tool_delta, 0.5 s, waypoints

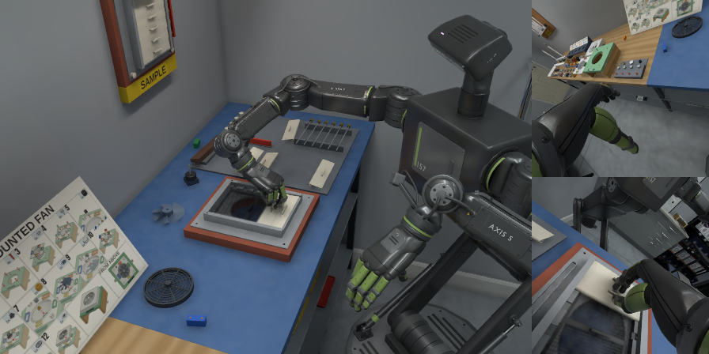R -7 869 1146, 9 100 0, 92 -9 -37, 8, tips 15 35 124, 24 58 126, 6 58 125, -10 42 56, -22 42 51. L 189 711 666, 0 100 0, 91 0 41, 96, tips 15 12 123, 21 -106 124, 4 -106 125, -13 -107 122, -28 -104 102. Base. Camera 1744, -2 56 83, 100 3 0

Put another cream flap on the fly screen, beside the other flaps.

R539482474503497550507t500497500i500504500m500503500r500498507l501497507 L500500500 B500500500
